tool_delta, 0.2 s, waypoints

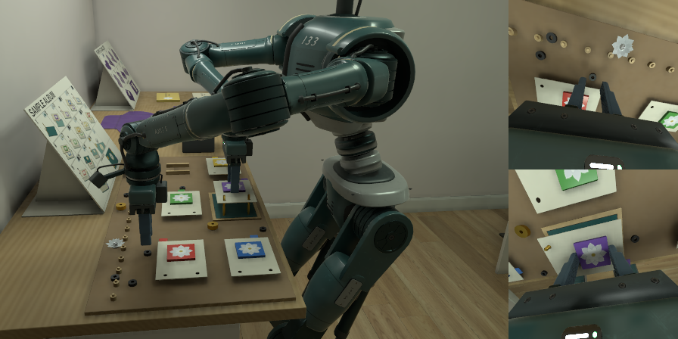R -38 461 1092, 0 100 -1, -16 1 99, 55. L -205 473 835, 0 100 0, -15 0 99, 28. Base. Camera 527, 1 36 93, 100 -3 0

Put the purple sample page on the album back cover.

R502502501500500500496 L500500500 B500500500
